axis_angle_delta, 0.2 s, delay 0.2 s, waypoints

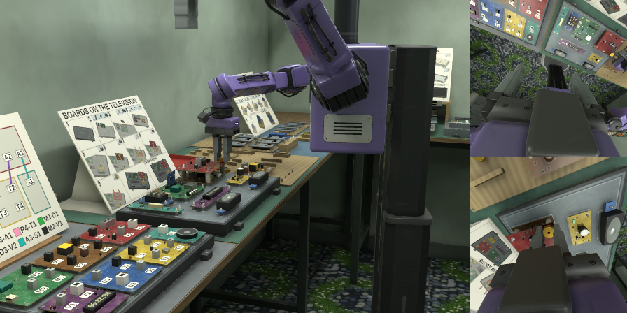R 392 -232 895, 0 0 -100, -94 35 0, 21. L 408 196 1287, 0 0 -100, 0 -100 0, 94. Base. Camera 133 1513 1275, 12 -97 -21, -99 -13 1

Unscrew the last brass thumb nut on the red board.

right position: -0.1 0.0 -0.1; rotation: -0.06 0.03 -1.00 0.2; gripper: 3.3
left position: -0.1 0.0 -0.1
